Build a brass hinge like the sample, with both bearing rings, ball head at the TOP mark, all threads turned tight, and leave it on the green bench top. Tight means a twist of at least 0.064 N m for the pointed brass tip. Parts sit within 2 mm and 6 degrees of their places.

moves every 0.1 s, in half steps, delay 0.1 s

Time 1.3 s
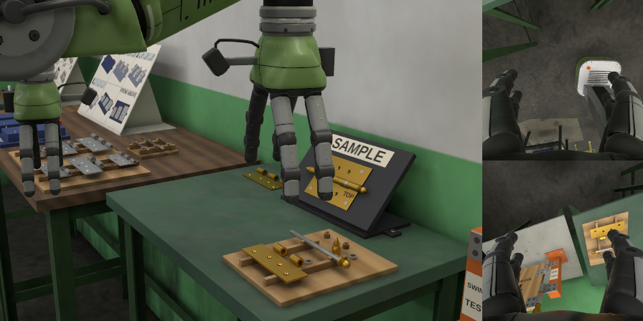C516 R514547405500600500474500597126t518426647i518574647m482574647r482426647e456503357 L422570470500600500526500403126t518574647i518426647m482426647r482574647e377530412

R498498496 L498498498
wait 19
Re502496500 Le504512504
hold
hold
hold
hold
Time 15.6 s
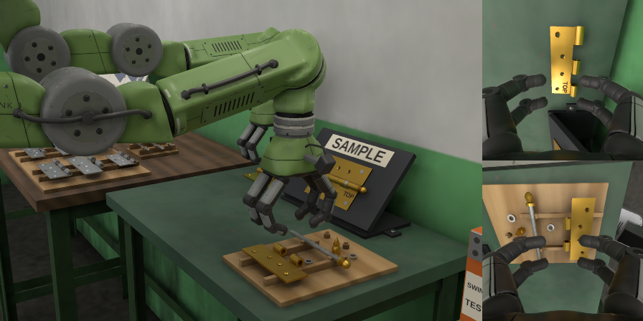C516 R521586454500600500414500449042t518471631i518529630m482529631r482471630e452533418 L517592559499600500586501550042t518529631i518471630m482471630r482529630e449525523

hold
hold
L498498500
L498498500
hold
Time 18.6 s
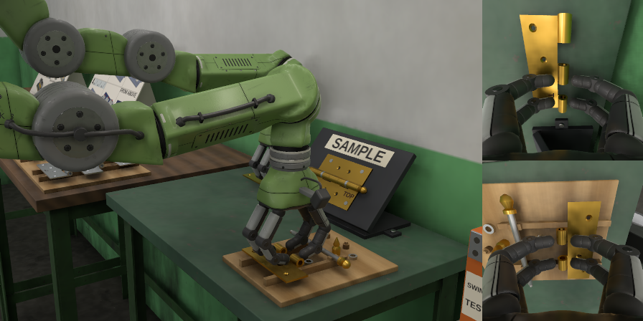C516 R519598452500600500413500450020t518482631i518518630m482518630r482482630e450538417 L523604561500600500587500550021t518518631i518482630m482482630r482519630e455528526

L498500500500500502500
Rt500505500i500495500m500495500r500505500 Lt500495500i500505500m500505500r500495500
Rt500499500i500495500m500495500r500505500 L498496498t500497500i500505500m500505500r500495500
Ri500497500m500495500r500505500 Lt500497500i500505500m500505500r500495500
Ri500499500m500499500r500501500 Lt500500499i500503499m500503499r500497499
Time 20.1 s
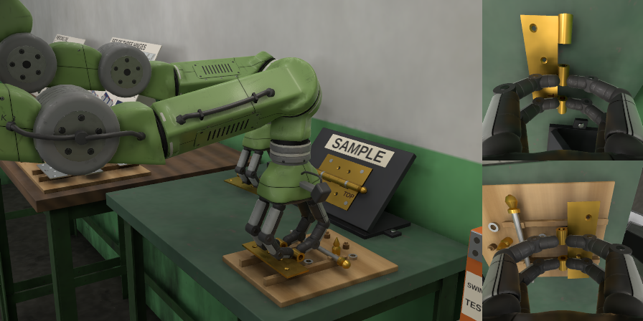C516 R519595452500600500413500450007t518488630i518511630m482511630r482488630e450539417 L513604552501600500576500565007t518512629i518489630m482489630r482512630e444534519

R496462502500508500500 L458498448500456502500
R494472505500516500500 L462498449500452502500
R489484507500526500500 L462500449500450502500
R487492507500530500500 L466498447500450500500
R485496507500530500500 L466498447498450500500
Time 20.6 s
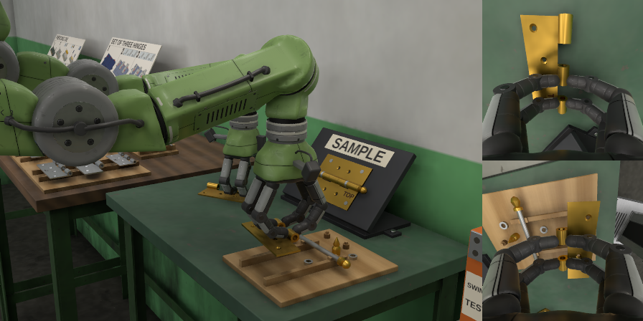C516 R518588453500600500407500464007t518488630i518511630m482511630r482488630e450536417 L502604539500600501541499591007t518512629i518489630m482489630r482512630e431541510

R485498509500530500500 L468498447498450502500
R487498509500530500500 L470498447500450502500
R489498509500528500500 L474498446500450500500
R487500509500528500500 L472500446498450500500
R487498509500530500500 L472500444498450502500
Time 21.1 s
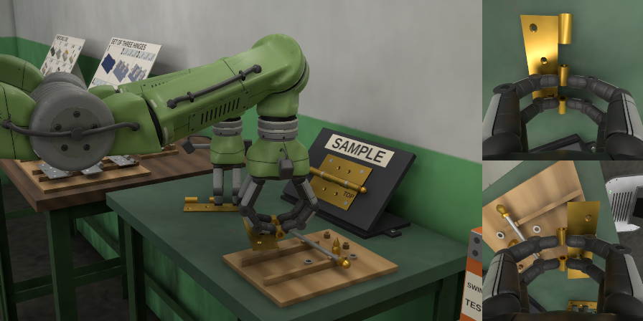C516 R515588456500600500400500491007t518488630i518511630m482511630r482488630e449538418 L494604525500600500495500600007t518512629i518489630m482489630r482512630e421546503

R487496509500530500500 L473498442500450502500
R487498509500530500500 L475498440500450500500
R487498509502528500500 L477498440500452500500
R487498509502528500500 L477498438498454500500
R487498509500528500500 L479498436498456500500
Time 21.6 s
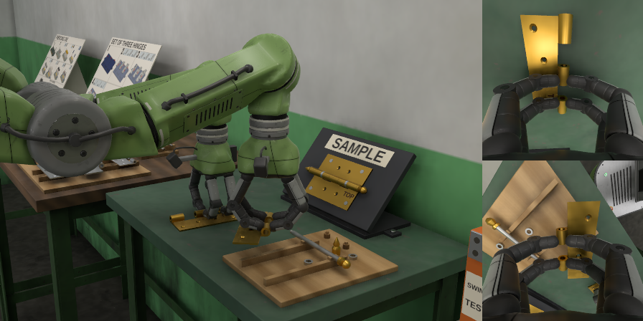C516 R512588459500600500402500522007t518488630i518511630m482511630r482488630e447540419 L487604507500600500447500585007t518512629i518489630m482489630r482512630e411551497

R487498507500526500500 L483500436500458500500
R492496505500522500500 L489500441500464500500
R494498504500514500500 L492498453498474500500
R496498502500508500500 L492498469498484500500
L497498486
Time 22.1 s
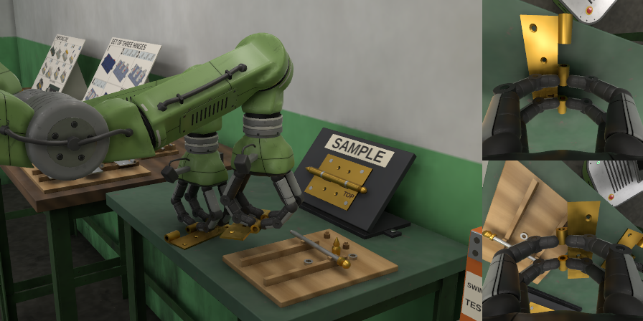C516 R510588461500600500408500538007t518488630i518511630m482511630r482488630e446541420 L484604493500600500424500566007t518512629i518489630m482489630r482512630e407553495

L498498494500498500500t500492496
L498498498
Ri500483489r500517490
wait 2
R496498500
L500498500
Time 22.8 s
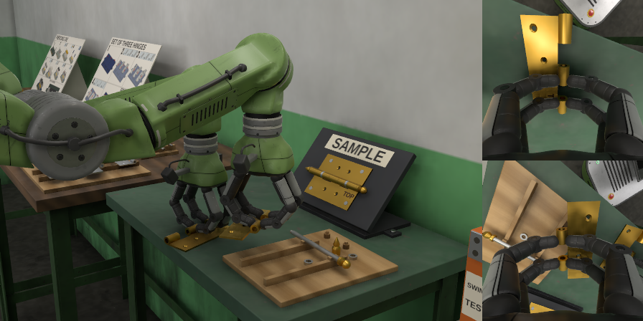C516 R510588461500600500408500539007t518488630i518511630m482511630r482488630e446541420 L484604493500600500424500565007t518512630i518489630m482489630r482512630e407553495

hold
L498498500
hold
hold
Le508514501
R498496496500502500500 L500498496500502500500 B500500502
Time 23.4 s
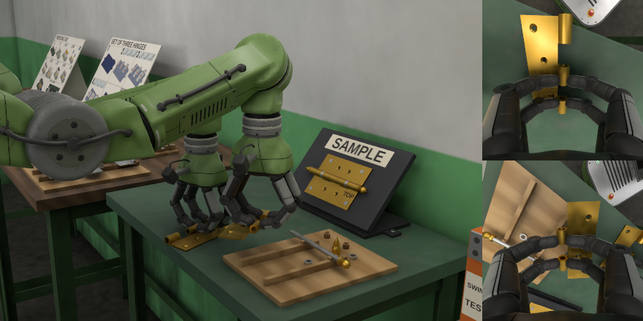C516 R510588461500600500408500539007t518488630i518511630m482511630r482488630e446541420 L484604493500600500424500565007t518512630i518489630m482489630r482512630e408554495

R501498490 L505498492 B499500505
R503498486500504500500 L507498491500502500500 B499500507
R503498484 L507498487500504500500 B498500509
R504496480500504500500 L509498485500504500500 B498500511
R504498476500506500500 L512498481500506500500 B498500512
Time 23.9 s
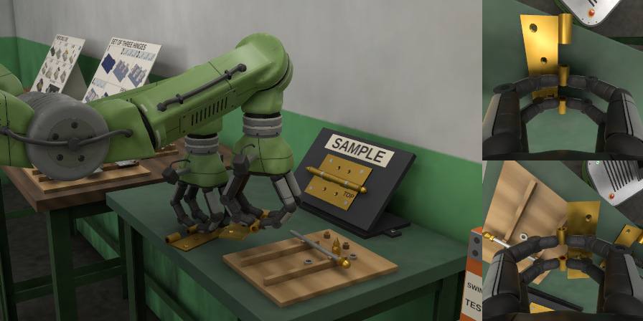C516 R510588461500600500408500539007t518488630i518511630m482511630r482488630e446542420 L484604493500600500424500565007t518512630i518489630m482489630r482512630e408554495

R506498472500506500500 L514498479500506500500 B498500514
R508498471500506500500 L516498477500506498500 B497500516
R509498469500508500500 L516498475500508498500 B497500518
R509498465500508500500 L516496471500508500500 B497500520
R509496463500508500500 L518498471500508500500 B496500521
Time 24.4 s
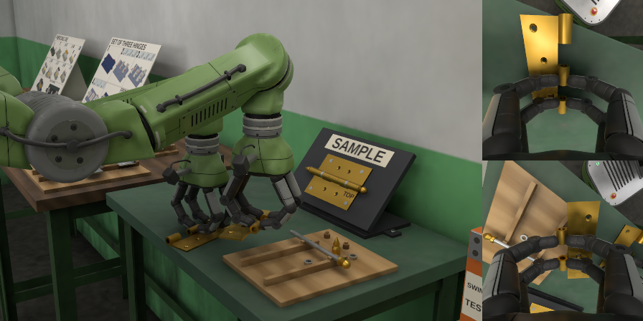C516 R510588460500600500408500539007t518488630i518511630m482511630r482488630e446542420 L485604493500600500424500565007t518512630i518489630m482489630r482512630e408553495

R511498463500510500500 L521498470500510500500 B496500522
R509498461500510500500 L521496468500510498500 B496500522
R511498459498510500500 L521498468498510498500 B496500523
R511498459498510500500 L523498468498510500500 B496500524
R509498459500510500500 L523498468500510500500 B496500524
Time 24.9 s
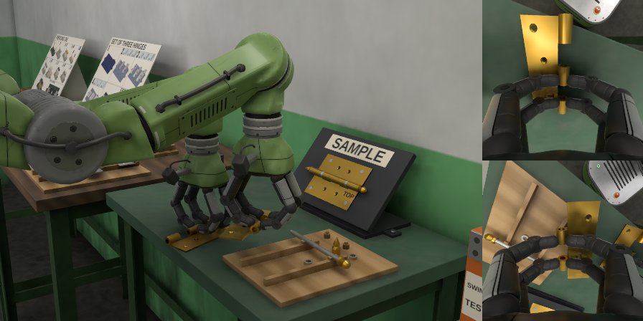C516 R510588460500600500408500540007t518488630i518511630m482511630r482488630e445543421 L484604492499600500425500566007t518512630i518489630m482489630r482512630e408552495

R511498459500510500500 L523496468500508498500 B496500523
R511498459500508500500 L523496468500508498500 B496500523
R509498461500508500500 L521498468500510500500r500483488 B496500523
R509498463500510500500e499494486 L521498468500510500500 B496499523
R509496463500510500500 L520498472500508498500 B496499522
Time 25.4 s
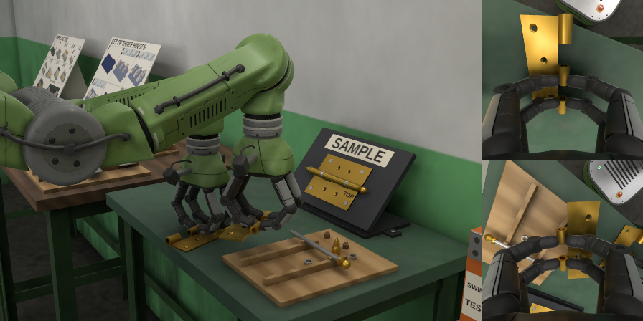C516 R510588460500600500408500540007t518488630i518511630m482511630r482488630e445543421 L485604492499600500425499566007t518512630i518489630m482489630r482512630e408551494

R509498465498508500500 L518498471498508498500 B496500520
R509498467498508500500 L516498473498508500500 B497500519
R506498470500506500500 L514498477500508500500 B497500517
R506498472500506500500 L514496479500506498500 B497500516
R506498476500506500500 L512498481500506498500 B498500514
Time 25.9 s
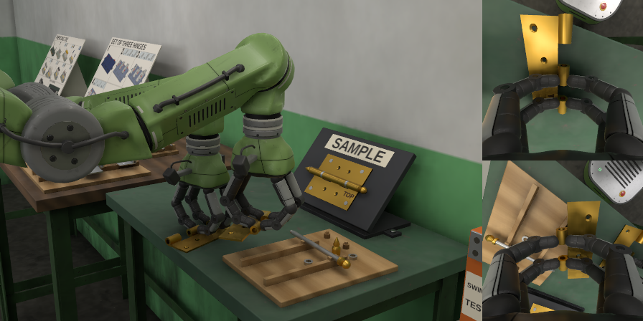C516 R510588459500600500408500540007t518488630i518511630m482511630r482488630e444543422 L485604492499600500425500566007t518512630i518489630m482489630r482512630e408549493

R504496478500506500500 L509498483500506500500 B498500513
R503498482 L509498487500504500500 B498500510
R503498486500504500500 L507498491 B498500508
R501496490 L503498492500502498500 B499500506
R498496494 L500496494 B500500504
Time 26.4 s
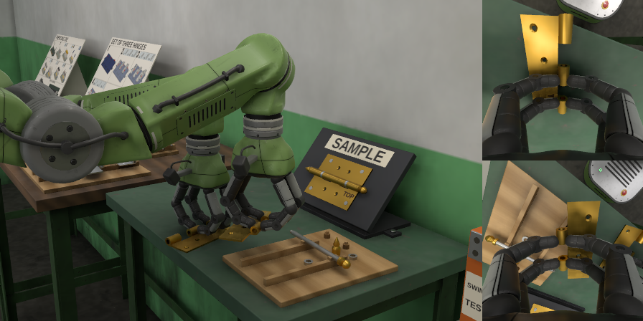C516 R510588459500600500408500540007t518488630i518511630m482511630r482488630e444543422 L485604492500600500424500565007t518512630i518489630m482489630r482512630e408548492

R498498498 L500498498500502500500
L500498500
hold
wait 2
Lt500496498i500509495m500509495r500490494
L498500500t500499500i500501500m500501500r500499500
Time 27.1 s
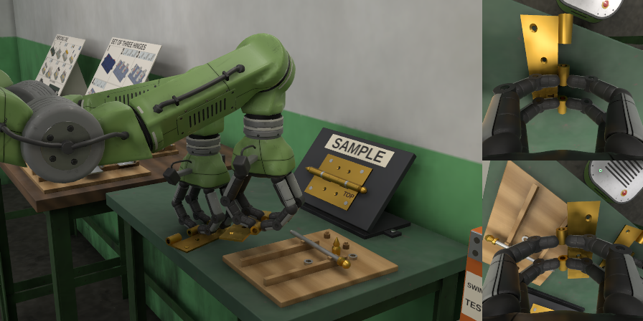C516 R510588459500600500408500540007t518488630i518511630m482511630r482488630e444543422 L485604492500600500425500566007t518512630i518489630m482489630r482512630e408548492

Rt500510493i500483488m500484490r500516491 Lt500501500i500499500m500499500r500501500
Lt500502500i500498500m500498500r500502500
Lt500502500i500498500m500498500r500502500
Lt500503500i500497500m500497500r500503500
Lt500506501i500494500m500494500r500505500
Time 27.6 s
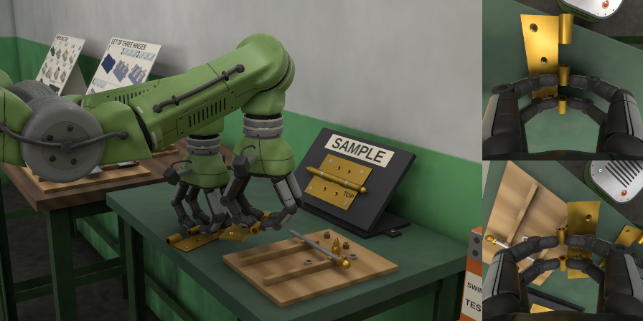C516 R510588459500600500408500540007t518488630i518511630m482512630r482488630e444543422 L485604492500600500425500566013t518515630i518486630m482486630r482515630e408548492

Lt500504500
hold
Li500498501
L498496500m500499501
L498490500t500500501
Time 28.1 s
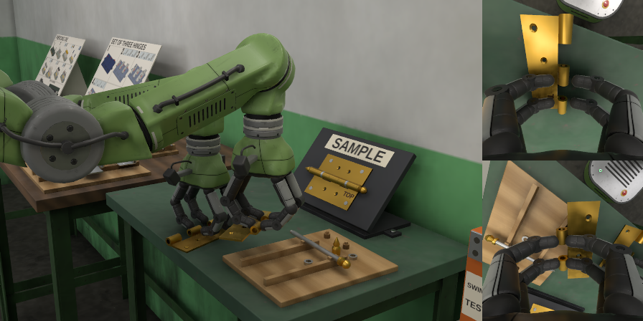C516 R510588459500600500408500540007t518488630i518511630m482512630r482488630e444543422 L485604492500600500425500566022t518519630i518481630m482481630r482519630e408548492

L498482500
L496472500
L496466500
L498464500
L498472500
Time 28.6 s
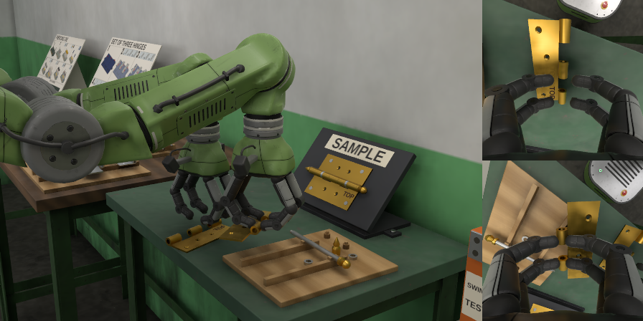C516 R510588459500600500408500540007t518488630i518511630m482512630r482488630e444543422 L485597492500600500425500566022t518519631i518481631m482480631r482519630e408546492

hold
hold
hold
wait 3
L496498502
hold
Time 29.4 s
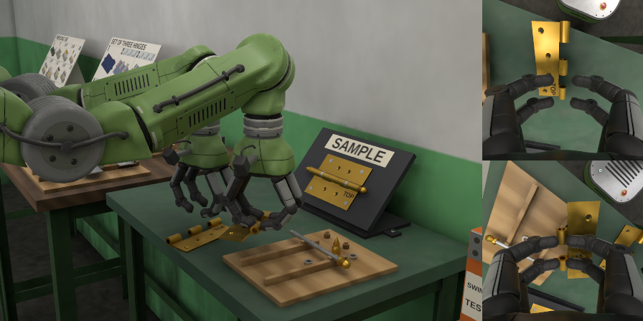C516 R510588459500600500408500540007t518488630i518511630m482512630r482488630e444543422 L485595492500600500425500566022t518519631i518481631m482480631r482519630e409545492

hold
hold
L496496504500504500500t500505500i500495500m500496500r500505501
L492494505500512500500t500511500i500490500m500490500r500511500
L485490509500522500500t500514503i500485504m500485504r500516505
L479486512500530500500t500514508i500484511m500484511r500516511
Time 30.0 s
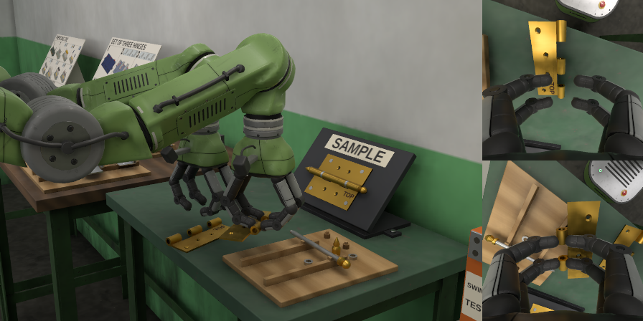C516 R510588459500600500408500540007t518488630i518511630m482512630r482488630e444543422 L484595493500600500429500571036t518526631i518475631m482475631r482525631e407545493

R494498504500502500500 L477484516500536500500t500517515i500481515m500482515r500518515
R487498509 L474484518500538500500t500517512i500486510m500486510r500514510
R481500516500506500500 L474484518500540500500t500517506i500482505m500482505r500518505
R474502524500508500500 L475486516500540500500t500515502i500485502m500485502r500515502
R468504529500510500500 L474488518500540500500
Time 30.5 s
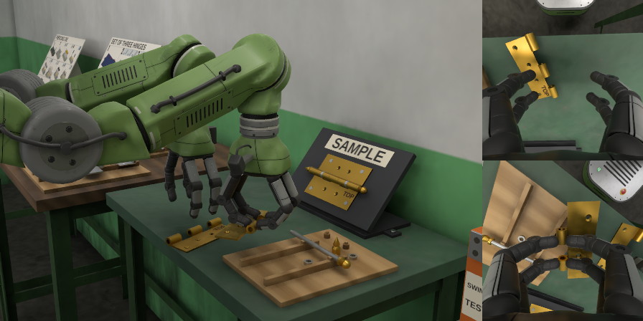C516 R508588461500600500409500542007t518488630i518511630m482512630r482488630e443543423 L479591497500600500455500589083t518550647i518451646m482451646r482549646e403544494

R463504531500510500500 L474490518500540502500i500495500
R463504531500510500500 L474492518500540502500
R465504531500510500500 L475494516500540500500
R465504531502512500500 L475496516500542500500
R463504531502512500500 L475496516500542500500
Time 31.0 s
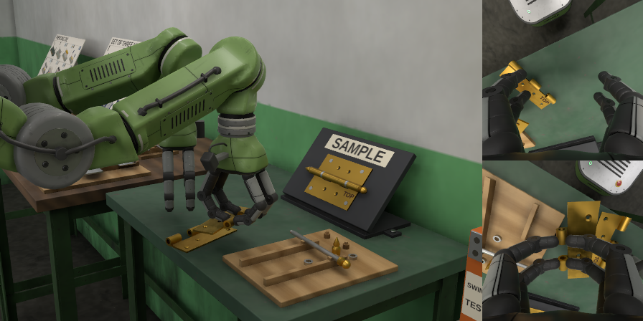C516 R499590470500600500414500550007t518488630i518511630m482512630r482488630e440546424 L472588502500600499491501600104t518560647i518440647m482440647r482560647e397542495

R463504531500510500500 L474496518500540500500
R463504531500510500500 L474494518502540500500
R465504533500510500500 L477494516502540500500
R465504531500510500500 L477496516500540500500
R465504531502512502500 L474496518500540502500
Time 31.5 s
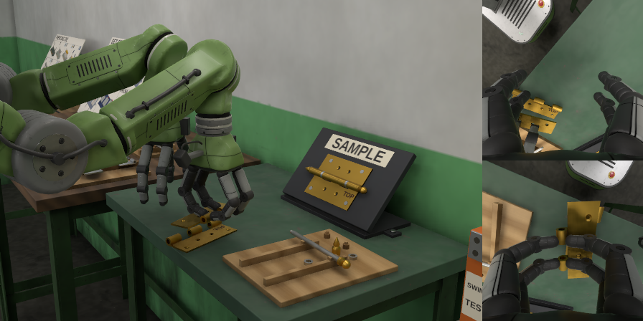C516 R490592479500600499419501559007t518488630i518511630m482512630r482488630e437548426 L466587506500600500530500595104t518560647i518440647m482440647r482560647e391540496

R465502531502512500500 L475494516500540502500
R468508527500510500500 L477494514500536500500
R472512524500508500500i500482487m500483489r500516492e498502506 L479496512500532500500e486504501
R483518515e496506502 L485498509500524500500e492508501
R492520505e498504500 L490498505502516500500e496508500
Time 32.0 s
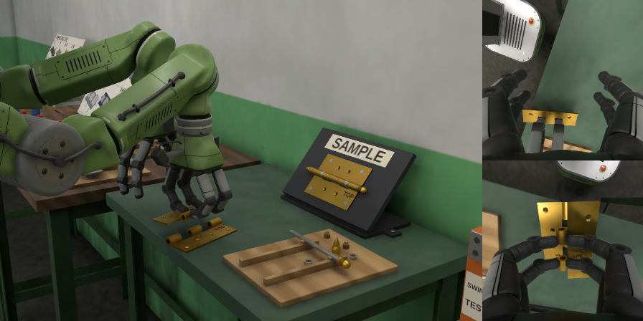C516 R481594487500600499426501567007t518488630i518511630m482511630r482488630e435550428 L460586511500600499562501579104t518560647i518440647m482440647r482560647e386539496

R498516498
R498508498502500500500
R498504498
hold
hold
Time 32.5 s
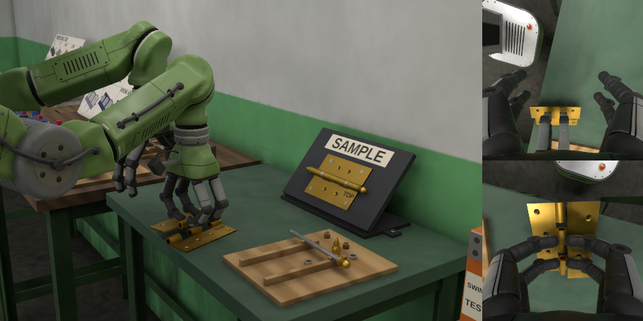C516 R480598488500600500426500567007t518488630i518511630m482511630r482488630e434551428 L459586512500600500567500574104t518560647i518440647m482440647r482560647e385540496

R500502498
R500506498
hold
R498500500
hold
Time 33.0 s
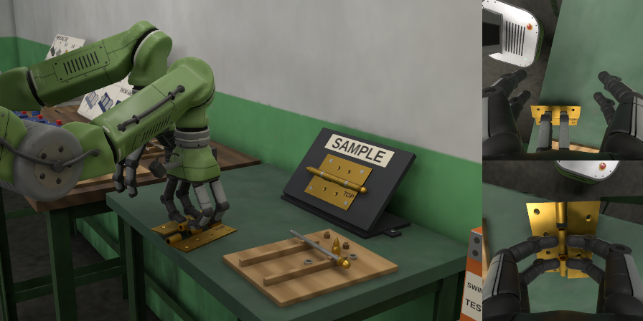C516 R481600488500600500426500567007t518488630i518511630m482511630r482488630e434552428 L459586512500600500567500574104t518560647i518440647m482440647r482560647e385540496

hold
R498502498
R498506498
R500508498
R500512498 L498500500
R500510500
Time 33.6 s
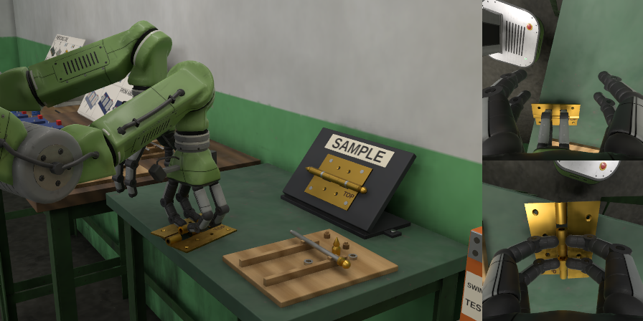C516 R481602488500600500426500567007t518488630i518511630m482511630r482488631e434552428 L459586512500600500567500574104t518560647i518440647m482440647r482560647e385540496

R498508500
R498502498
R496500496
hold
R498500498
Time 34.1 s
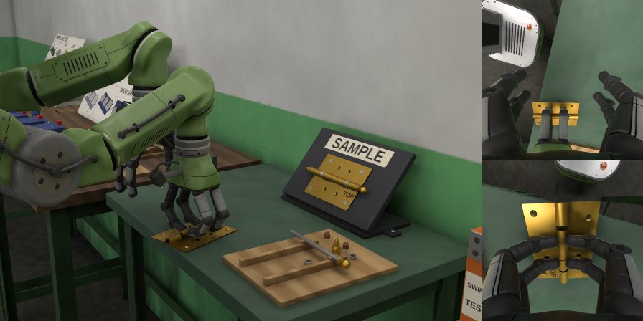C516 R481603487500600500426500567007t518488630i518511630m482511630r482488631e434553427 L459586512500600500567500574104t518560647i518440647m482440647r482560647e385540496

R498500500
hold
hold
hold
R498500498t500505497i500490494m500491495r500509496
Rt500500501i500499500m500499500r500501500
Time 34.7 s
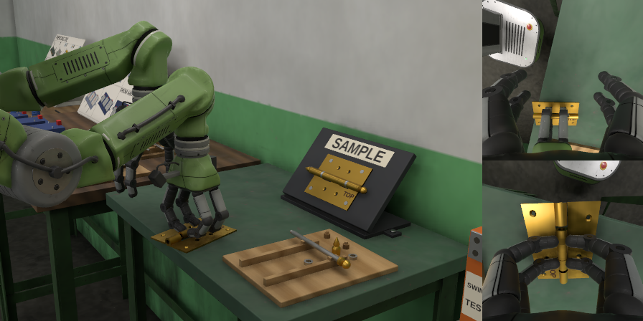C516 R481603487500600500426500567007t518488630i518511630m482511630r482488631e434553427 L459586512500600500567500574104t518560647i518440647m482440647r482560647e385540496

Rt500499500i500501500m500501500r500499500
Rt500498500i500502500m500502500r500498500
Rt500498499i500502499m500502499r500498499
Rt500497500i500503500m500503500r500497500
Rt500495500i500506500m500506500r500494500
Rr500495500
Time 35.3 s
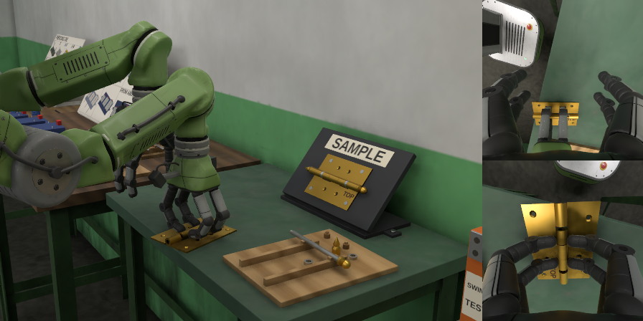C516 R481604487500600500426500567014t518484630i518514630m482515630r482485631e434553427 L459586512500600500567500574104t518560647i518440647m482440647r482560647e385540496

hold
hold
R498492500
R498482500
R503470492
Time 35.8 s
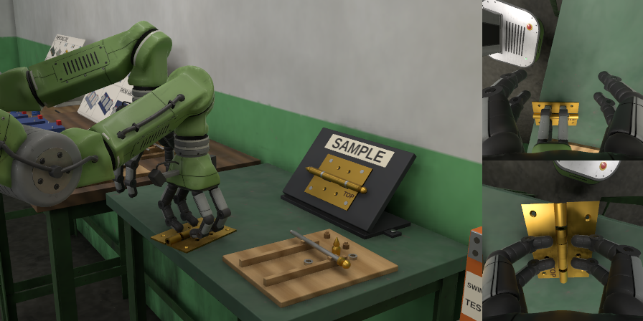C516 R480602487500600500426500567022t518481630i518519630m482519631r482481631e434553427 L459586512500600500567500574104t518560647i518440647m482440647r482560647e385540496

R512456481
R516452473
R517456469
R512472475
R505486488
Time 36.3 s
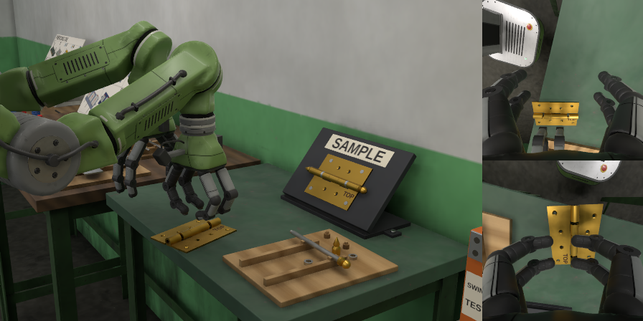C516 R484591481500600500426500567022t518481630i518519630m482519631r482481631e434548425 L459586512500600500567500574104t518560647i518440647m482440647r482560647e385540496

hold
hold
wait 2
Rt500500501i500500501
Rt500494507i500506507m500506506r500494506
Rt500479515i500523516m500523515r500477515
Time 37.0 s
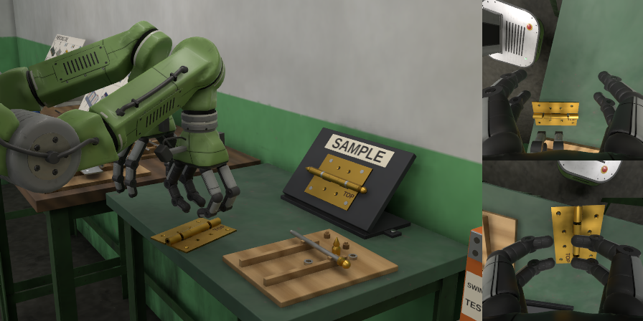C516 R484591481500600500426500567022t518481630i518519630m482519631r482481631e434548425 L459586512500600500567500574104t518560647i518440647m482440647r482560647e385540496

Rt500459516i500542516m500542516r500458516
Rt500455509i500546508m500546509r500454509
Ri500532501
Rt500484498i500516498m500516498r500484498
hold
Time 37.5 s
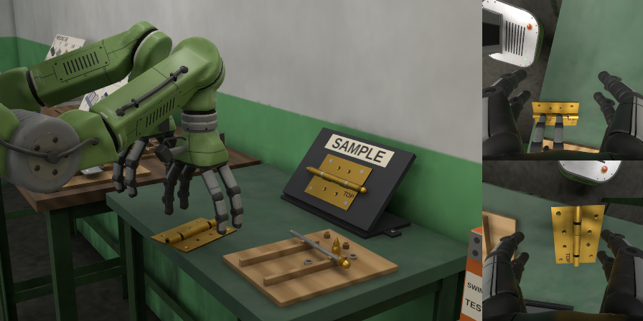C516 R484591481500600500426500567120t518432648i518568648m482568648r482431648e435548425 L459586512500600500567500574104t518560647i518440647m482440647r482560647e385540496

hold
R504500498500494500500t500505500i500497500m500497500r500502500
R508498495500488500500t500511500i500492500m500491500r500508500
R517498493500478500500t500512500i500488500m500488500r500512500
R525498490500470500500t500510500i500489500m500489500r500511500
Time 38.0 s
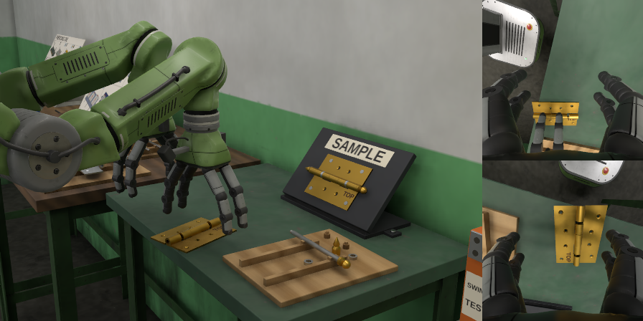C516 R486591481500600500423500564122t518432647i518570647m482569647r482430647e435547426 L459586512500600500567500574104t518560647i518440647m482440647r482560647e385540496

R531498488500462498500t500506500i500489500m500489500r500511500
R533498489500458498500t500505500i500489500m500489500r500511500
R537496489500456500500t500504500i500489500m500489500r500511500
R537494489500454500500t500506500i500489500m500489500r500511500
R535496487500456500500t500507500i500489500m500488500r500511500
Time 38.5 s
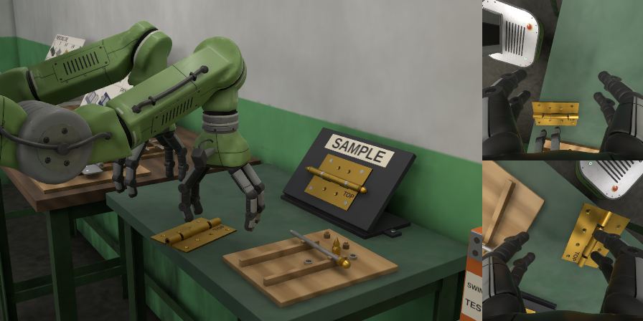C516 R495590478500600500404500529089t518445647i518550647m482550647r482449647e440544427 L459586512500600500567500574104t518560647i518440647m482440647r482560647e385540496

R535496487500456498500t500508500i500489500m500488500r500511500
R535496487500456498500t500508500i500488500m500488500r500511500
R535496487500456500500t500509500i500488500m500488500r500512500
R535496487500456500500t500509500i500488500m500488500r500512500
R537496487500456498500t500509500i500488500m500488500r500513500
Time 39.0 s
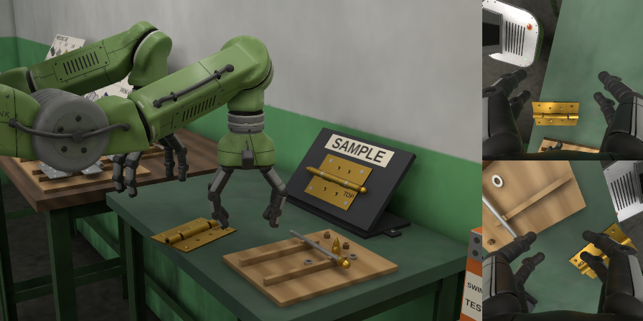C516 R504590475500600500400500491063t518456647i518535647m482534647r482464647e445541428 L459586512500600500567500574104t518560647i518440647m482440647r482560647e385540496

R535496489500456498500t500512500i500487500m500487500r500513500
R535498489500456500500t500512500i500494500m500494500r500506500
R535496489500454500500t500513500i500494500m500495500r500506500
R535496487500454498500t500507499i500497499m500498499r500503499
R535496487502456498500t500506498i500488497m500489497r500512497
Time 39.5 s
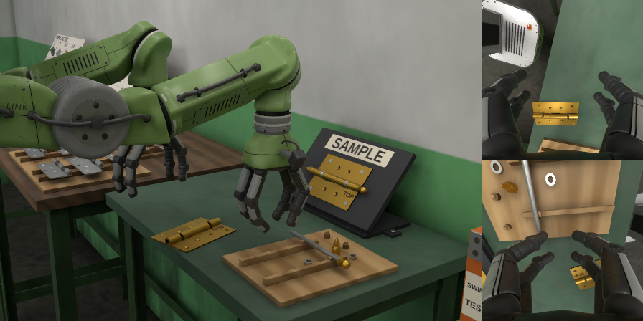C516 R515589472499600500413499450031t518474647i518521647m482520647r482479647e451537430 L459586512500600500567500574104t518560647i518440647m482440647r482560647e385540496

R535496487502456500500t500503500i500499500m500499500r500502500
R535496487500456500500t500503499i500497499m500497499r500503499
R535496489500456498500t500509497i500491496m500491496r500510496
R535496489500456498500t500503501i500503501m500503501r500497501
R535496487500456498500t500502500i500498500m500498500r500502500
